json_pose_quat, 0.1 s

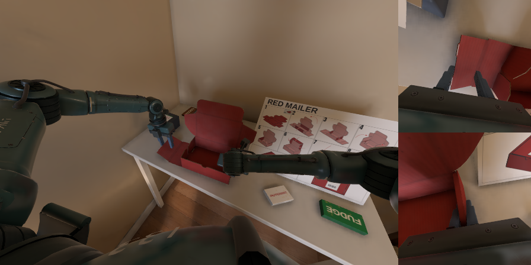R 490 -27 26, 60 -8 -79, -13 -99 0, 9. L 509 299 43, -1 -12 -99, -13 -98 12, 47. Base. Camera 110 23 509, 73 21 -65, 27 -96 0
{"right": {"position": [0.490, -0.027, 0.026], "rotation": [0.023, 0.945, -0.060, 0.320], "gripper": 0.009}, "left": {"position": [0.509, 0.299, 0.043], "rotation": [0.060, 0.996, -0.063, 0.000], "gripper": 0.047}, "base": [0.000, 0.000, 0.000]}

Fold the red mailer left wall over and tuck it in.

{"right": {"position": [0.490, -0.025, 0.020], "rotation": [0.021, 0.940, -0.057, 0.335], "gripper": 0.000}, "left": {"position": [0.507, 0.283, 0.056], "rotation": [0.069, 0.995, -0.065, -0.001], "gripper": 0.045}}
